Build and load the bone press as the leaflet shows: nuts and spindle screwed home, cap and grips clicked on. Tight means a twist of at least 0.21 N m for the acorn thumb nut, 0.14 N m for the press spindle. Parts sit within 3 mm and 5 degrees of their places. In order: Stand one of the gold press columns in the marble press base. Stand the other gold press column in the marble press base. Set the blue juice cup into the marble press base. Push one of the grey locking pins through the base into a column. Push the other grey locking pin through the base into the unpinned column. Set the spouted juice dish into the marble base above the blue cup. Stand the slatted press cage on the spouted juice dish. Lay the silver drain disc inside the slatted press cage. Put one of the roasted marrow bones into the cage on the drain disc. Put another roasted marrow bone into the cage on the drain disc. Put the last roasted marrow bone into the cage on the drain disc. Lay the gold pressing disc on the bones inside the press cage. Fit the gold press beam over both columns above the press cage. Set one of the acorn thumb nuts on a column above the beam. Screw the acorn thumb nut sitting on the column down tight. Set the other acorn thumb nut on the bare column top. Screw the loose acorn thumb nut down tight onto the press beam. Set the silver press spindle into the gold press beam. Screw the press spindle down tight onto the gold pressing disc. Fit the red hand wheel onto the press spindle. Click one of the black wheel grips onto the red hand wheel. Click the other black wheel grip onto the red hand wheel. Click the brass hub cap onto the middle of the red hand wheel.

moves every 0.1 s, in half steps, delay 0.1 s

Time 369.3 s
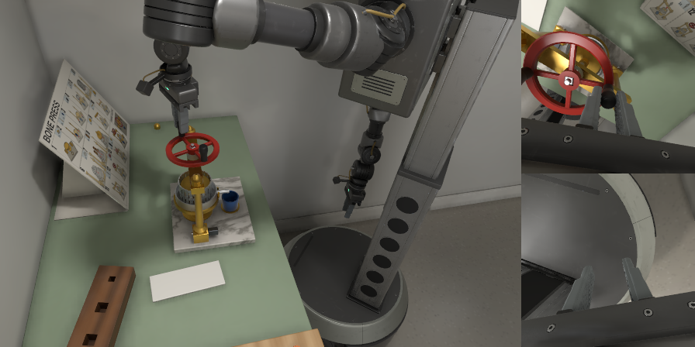C542 R607797524486597481502519598040e620667549 L460640443500600500443500582019e475548388

L501514498
L501516498
L501520498
L501522498
hold
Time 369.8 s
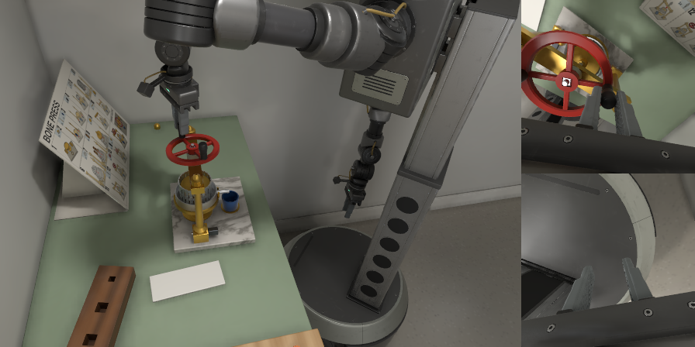C542 R608797524485597481502519598040e620667548 L459641443499600500443499582019e474549389

L498502499500500500500
L501502498499500497500
hold
L501502498500500500500
hold
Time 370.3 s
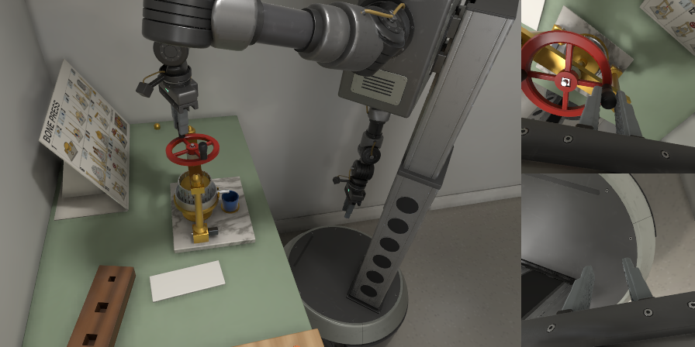C542 R607797524486597481502519598040e620667549 L459640443500600500443500582019e474549389

hold
L502498497
L504494498
L504494498
L502494497
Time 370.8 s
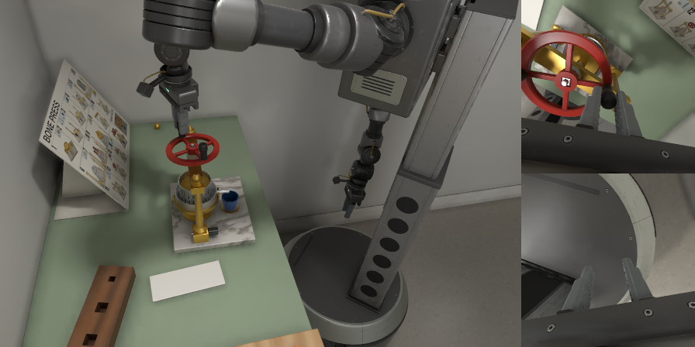C542 R607797524486597481502519598040e620667549 L459640443499600501443499582019e475549388

hold
hold
hold
L500500500500500500500
hold
hold
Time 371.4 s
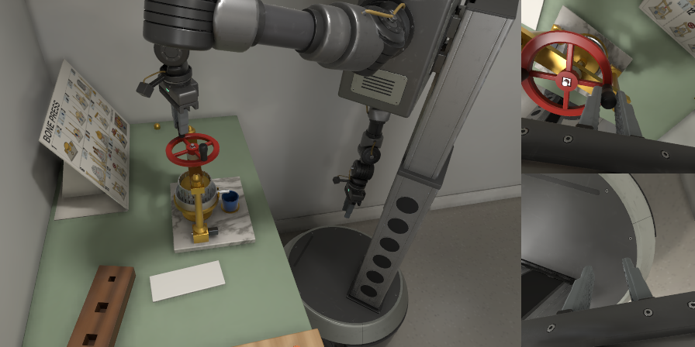C542 R607797524486597481502519598040e620667549 L459640443499600501443498582019e475549387

hold
L502498501500500500513
hold
hold
hold
hold
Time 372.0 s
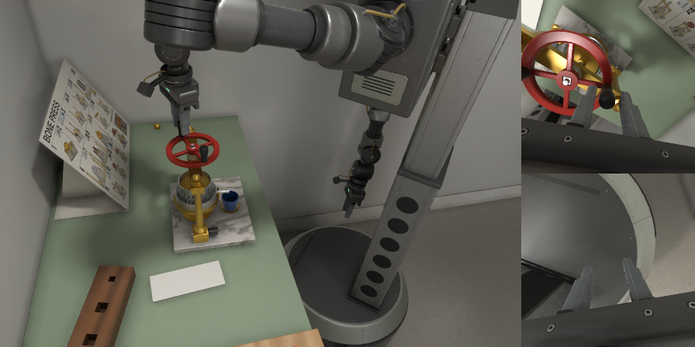C542 R607797524486597481502519598040e620667549 L460640443499600501443498582032e475549387

hold
L501478498497500498500
L502454501498498496500
L504444524499492494500
L508452548500482493510
L508488574504466490500
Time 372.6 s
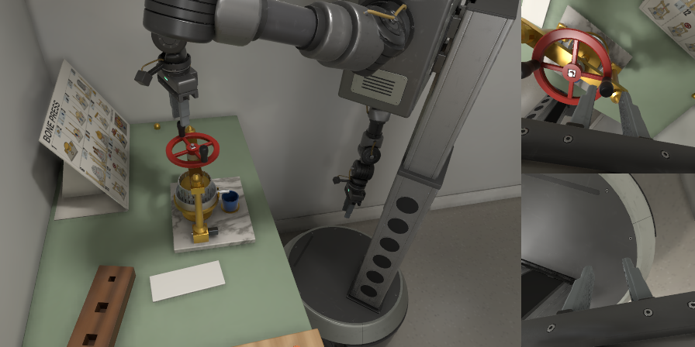C542 R607797524486597481502519598040e620667549 L460631446502600500440501580032e475543392

L504526595509452489500
L501550600514446490500e470530559
L495558598515444491500e472538551
L491562593517444492500e475548548
L484566592519444493500
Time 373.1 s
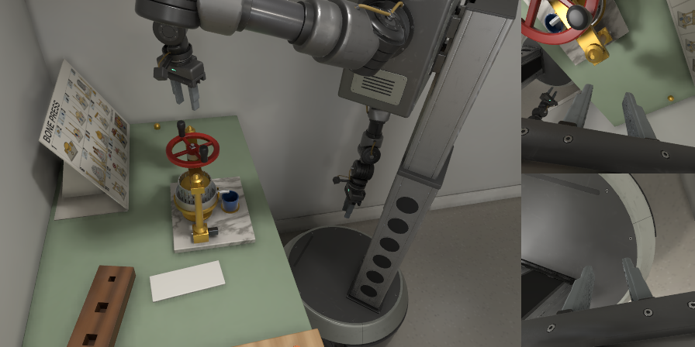C542 R607797524486597481502519598040e620668549 L460640471509599512411502545042e467551407

L478568590519446496500
L473570587517446499500
L468572584519444500500
L465570582519444503500
L461570580518444505500
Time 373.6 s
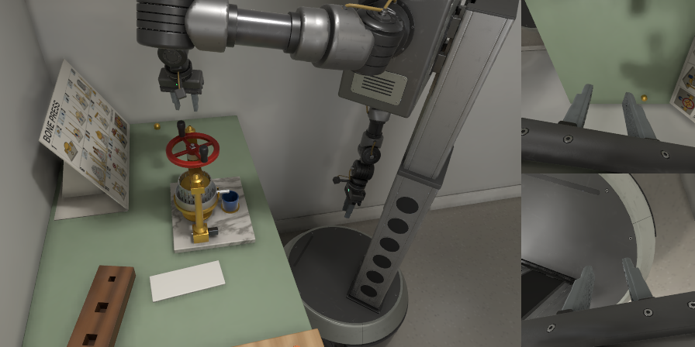C542 R607797524486597481502519598040e620667549 L454658494501595530400502497042e463568419

L456570577519444507500
L451572573518444509500
L449572569518446509500
L443570568517446511500e510570563
L439570563515444514500e516566576
